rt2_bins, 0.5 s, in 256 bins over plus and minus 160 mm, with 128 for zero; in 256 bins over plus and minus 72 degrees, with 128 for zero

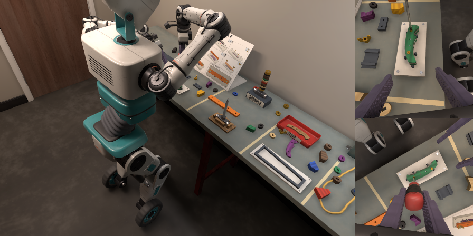R 422 13 203, 0 0 -100, 68 74 0, 33. L 412 161 70, 6 -57 -82, -99 -10 0, 90. Base. Camera -446 -780 889, 53 49 -70, 71 -71 5

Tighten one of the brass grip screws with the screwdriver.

0 128 128 134 128 128 134 255 128 128 128 128 128 128 75 128 128 128
